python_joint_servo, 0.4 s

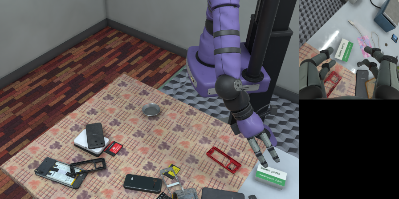R joints -66 35 13 101 47 37 -46, 66 581 114, -48 39 -79, 19 92 34, 73, tips 18 -45 147, 18 45 147, -18 45 147, -18 -45 147. Torso joints 439. Camera 504 1180 926, -10 -74 -67, -99 13 0
arm.servo_j([-1.145, 0.618, 0.233, 1.759, 0.824, 0.648, -0.799])
arm.gripper.move(0.073)
arm.move_thumb(0.018, -0.045, 0.147)
arm.move_index(0.018, 0.045, 0.147)
arm.move_middle(-0.018, 0.045, 0.147)
arm.move_ring(-0.018, -0.045, 0.147)
torso.move(0.439)

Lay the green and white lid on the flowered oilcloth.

arm.servo_j([-1.061, 0.778, 0.290, 1.701, 1.042, 0.732, -0.609])
